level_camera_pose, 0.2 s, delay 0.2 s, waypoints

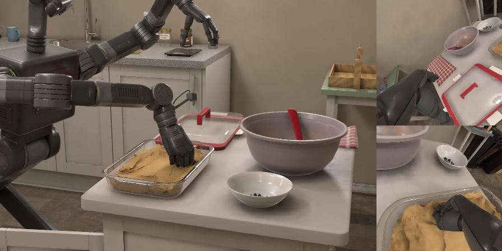R -10 560 1484, 8 95 30, 48 22 -85, 0, tips 33 67 98, 21 42 63, 5 40 64, -10 38 59, -22 37 54. L 34 254 1951, 0 100 0, -89 0 45, 96, tips 15 12 123, 21 -106 124, 4 -106 125, -13 -107 122, -28 -104 102. Base. Camera 573, 0 28 96, 100 0 0
R498640621508595530548522415000t500500500i500500500m500500500r500500500l500500500 L509563738500600500411500545096t500500500i500500500m500500500r500500500l500500500 B500500500

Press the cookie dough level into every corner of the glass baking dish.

R498632624505594533549526417000t502498507m501500501 L510564738500600500411500545096 B500500501
